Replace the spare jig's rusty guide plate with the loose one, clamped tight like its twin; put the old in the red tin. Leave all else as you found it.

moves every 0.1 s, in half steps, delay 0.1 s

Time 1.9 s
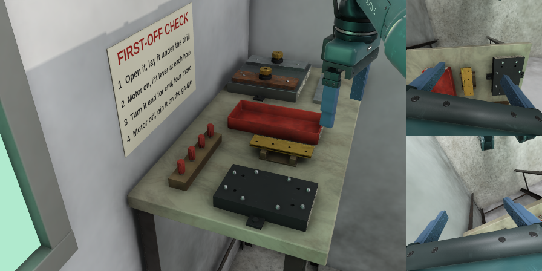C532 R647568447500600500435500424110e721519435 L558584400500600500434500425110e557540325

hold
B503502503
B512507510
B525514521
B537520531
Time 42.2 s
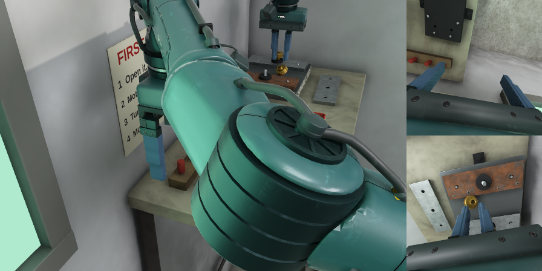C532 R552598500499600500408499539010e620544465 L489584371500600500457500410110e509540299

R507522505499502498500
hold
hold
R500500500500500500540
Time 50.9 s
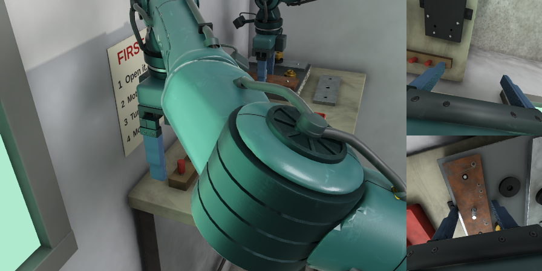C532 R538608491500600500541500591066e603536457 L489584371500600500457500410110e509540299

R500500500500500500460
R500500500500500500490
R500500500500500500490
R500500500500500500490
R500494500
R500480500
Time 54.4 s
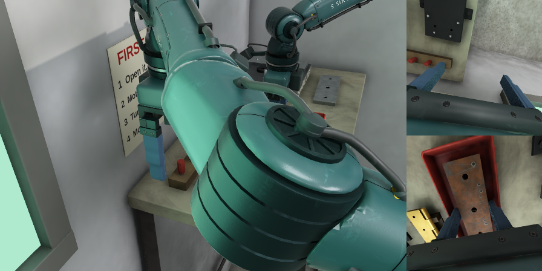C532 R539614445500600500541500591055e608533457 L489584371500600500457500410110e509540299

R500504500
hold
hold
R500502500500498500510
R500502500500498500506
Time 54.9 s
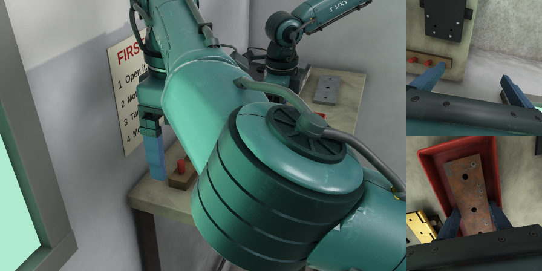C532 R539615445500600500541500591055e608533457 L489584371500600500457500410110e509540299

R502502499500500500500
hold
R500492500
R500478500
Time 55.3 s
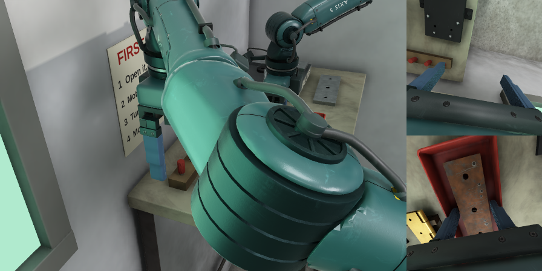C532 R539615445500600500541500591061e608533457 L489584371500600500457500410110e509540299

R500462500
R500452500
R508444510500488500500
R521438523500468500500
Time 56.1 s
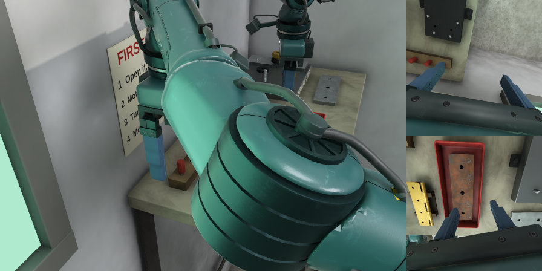C532 R548597454499600500503500600061e624534461 L489584371500600500457500410110e509540299

R558504560499422498500e559546520
R555504559502422499500
R557502558502422499500
R558502560500422500500
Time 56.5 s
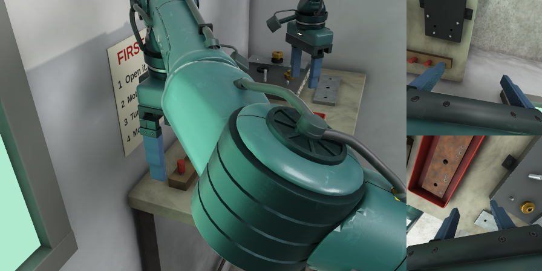C532 R560598467499600500450500587061e637543464 L489584371500600500457500410110e509540299

R559504561500426500500
R560504565502430499500
R559502561501442497500
R554502557501460497500
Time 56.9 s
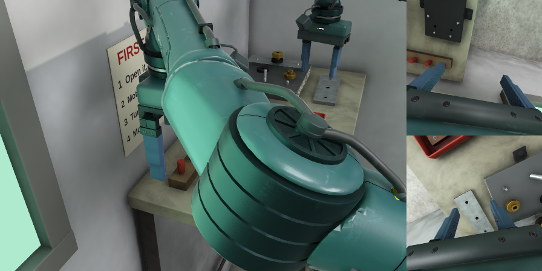C532 R572598481499600500414499551061e647552465 L489584371500600500457500410110e509540299

R543502545500476500500
R532502533500488500500
R519500519
R510500510
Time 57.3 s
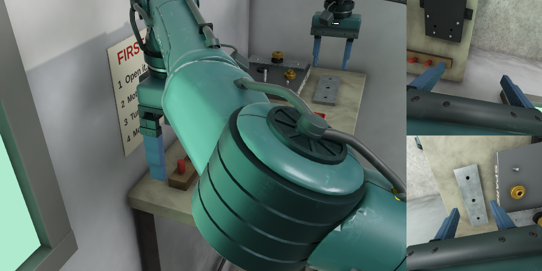C532 R580599489499600499407500537061e651557465 L489584371500600500457500410110e509540299

hold
hold
hold
R499522498500498500507
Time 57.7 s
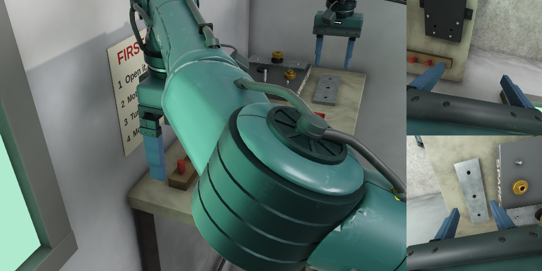C532 R581599490500600500407500537061e651558465 L489584371500600500457500410110e509540299

R499544498
R500562500500500500500
R500566500
R501560497500502500500
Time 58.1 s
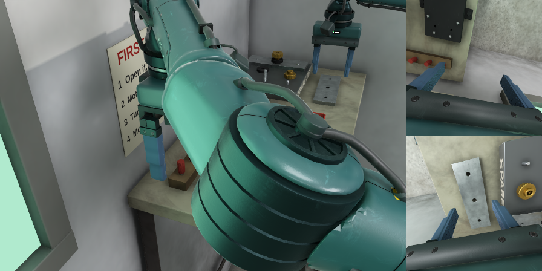C532 R581608490500600500407500536068e652561465 L489584371500600500457500410110e509540299

R499546498
R500524500
R500508500
hold
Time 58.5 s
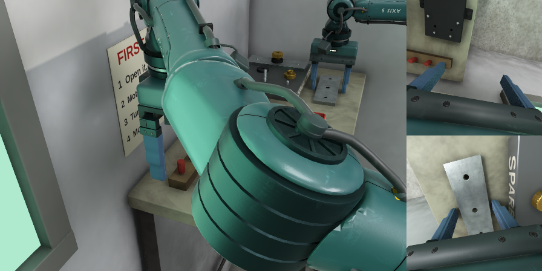C532 R581616490500600500407500537068e652562465 L489584371500600500457500410110e509540299

hold
R500500500500500500460
R500500500500500500460
R500500500500500500460
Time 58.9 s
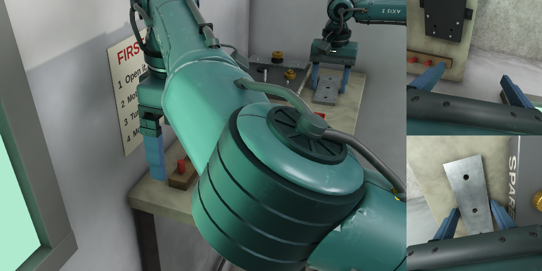C532 R581616490500600500407500537055e652562465 L489584371500600500457500410110e509540299

R502500499500500500460
R500498500500500500490
R500486500500500500490
R500468500500500500490
R498446501500502500500
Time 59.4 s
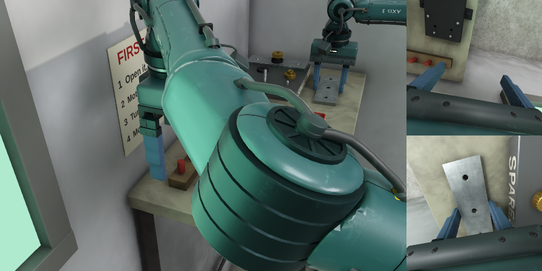C532 R581615490500600500407500537055e652562465 L489584371500600500457500410110e509540299

R496434500500506500500e494486501
R487426500502520499500
R480432502500538500500
R470444503501552502500
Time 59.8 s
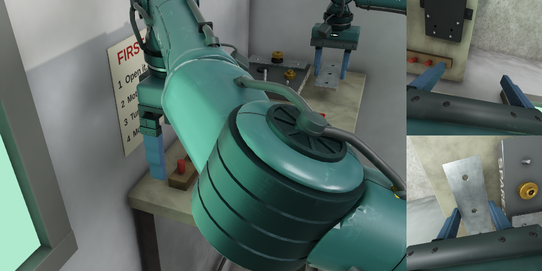C532 R579603490500600500411500546055e649557465 L489584371500600500457500410110e509539299

R465462503500560500500
R458476502502562499500
R455484504502562499500
R452490504501562502500
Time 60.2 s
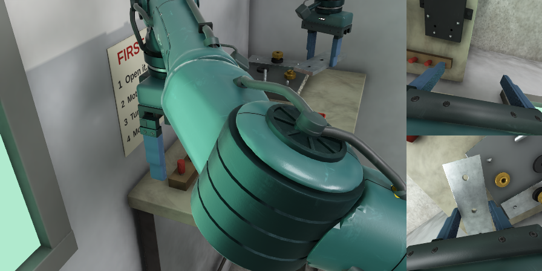C532 R572596490500600500439500579055e641547465 L489584371500600500457500410110e509539299

R448494505501564502500
R447496504500562500500
R446494505502562499500
R446494505502562499500e442482493
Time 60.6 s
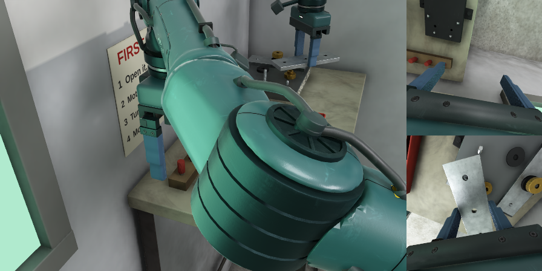C532 R561596491500600499480501598055e629541464 L489584371500600500457500410110e509539299

R443494504501560502500
R441496505501554502500
R439494506501546502500
R443496504500536500500
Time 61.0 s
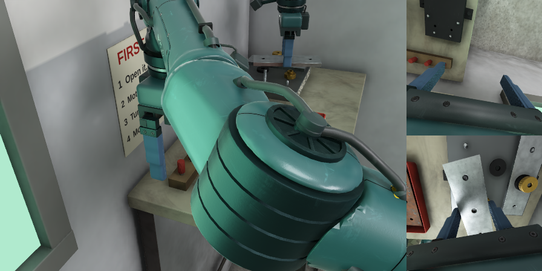C532 R548596492500600500522500598055e616538462 L489584371500600500457500410110e509539299

R449500503500528500500
R465506503502520499500
R480508502503512501500
R491504500
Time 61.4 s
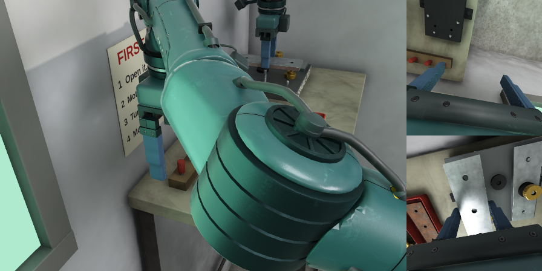C532 R539598493500600500540500592055e606539460 L489584371500600500457500410110e509539299

hold
R500496500500500500500
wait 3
R501494497
R501498493
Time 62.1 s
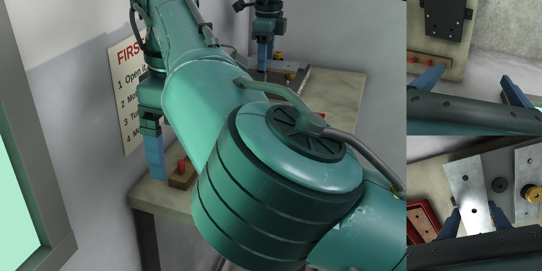C532 R538599493500600500541500591055e606539460 L489584371500600500457500410110e509540299

R501500490
R501504493
R501504497
R502508499
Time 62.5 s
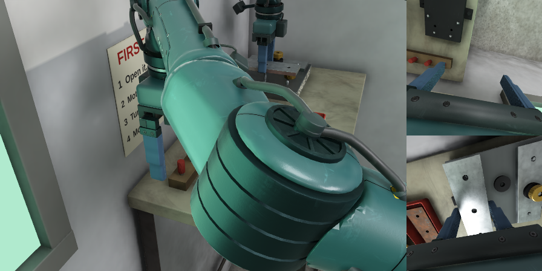C532 R538600492500600500541500591055e607539460 L489584371500600500457500410110e509540299

R500508500
R500506500
R499504498
R501506497
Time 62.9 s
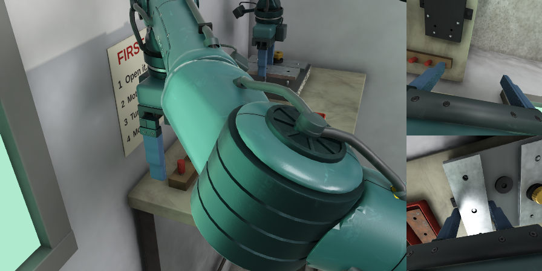C532 R538602492500600500541500591055e606540460 L489584371500600500457500410110e509540299

R502506499
R500506500
R500506500
R499506498
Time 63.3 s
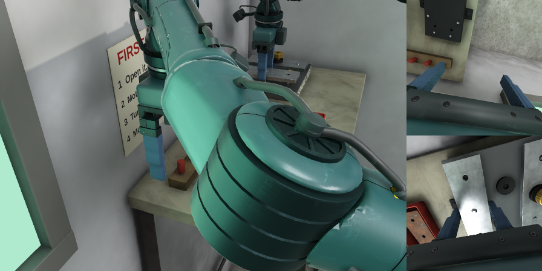C532 R538605492500600500541500591055e606541461 L489584371500600500457500410110e509540299

R501506497
R501506497
R500506500
R500506500
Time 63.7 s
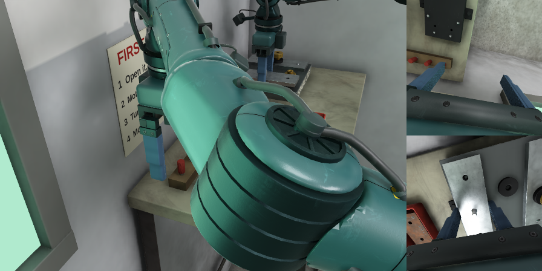C532 R538607491500600500541500591055e606541461 L489584371500600500457500410110e509540299

R500506500
hold
hold
hold
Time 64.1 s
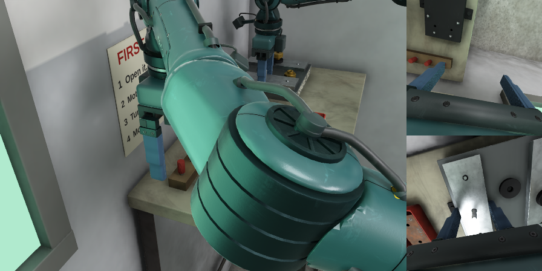C532 R538609492500600500541500591055e606542461 L489584371500600500457500410110e509540299

R502502499500500500510
R502502499500500500507
hold
hold
R500494500
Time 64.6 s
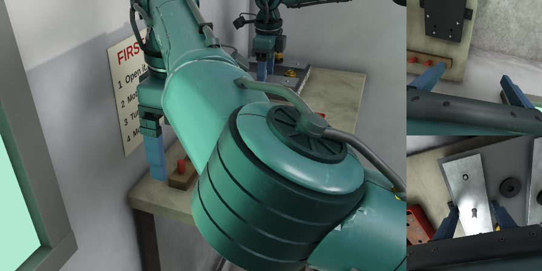C532 R538609491500600500541500591065e606542461 L489584371500600500457500410110e509540299

R500482500
R500468500
R500456500
R499456503500484500500
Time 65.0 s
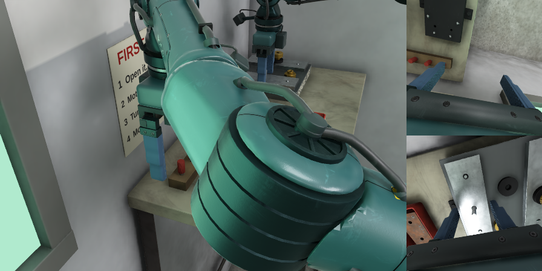C532 R538604491500600500541500591062e607540460 L489584371500600500457500410110e509540299

R500464512500452500500e497502499
R501478522500426500500e492510502
R502490529499412498500e488516502
R501496531500406500500e486518503
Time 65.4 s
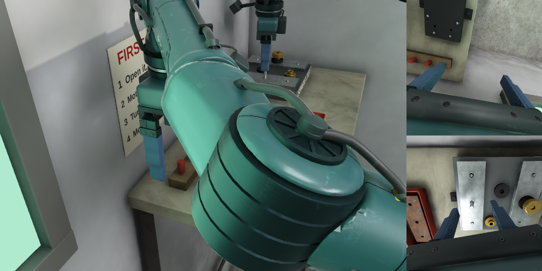C532 R538598495500600500505500600062e605541460 L489584371500600500457500410110e509540299

R502502533500404500500
R502504533502408499500
R501502531502412499500
R503502530500418500500
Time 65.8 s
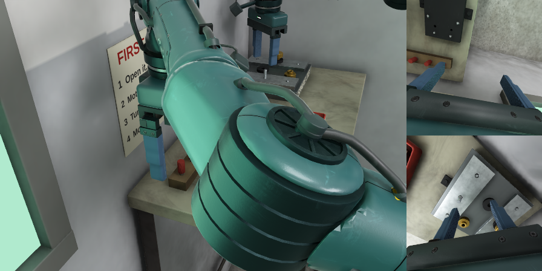C532 R539598501500600500442500581062e602544460 L489584371500600500457500410110e509540299

R502504529499430498500
R501504527499446498500
R500504525500466500500
R502502520501480502500e481502494
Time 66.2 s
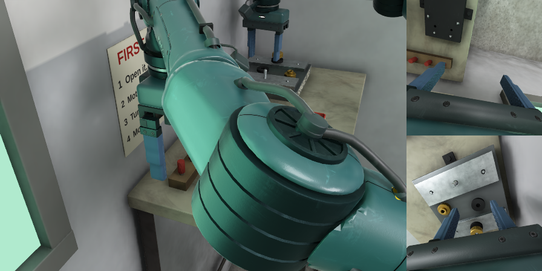C532 R539599507500600499412500547062e596548459 L489584371500600500457500410110e509540299

R501500511
R498498505502496499500
R499500503
R500500500500500500500
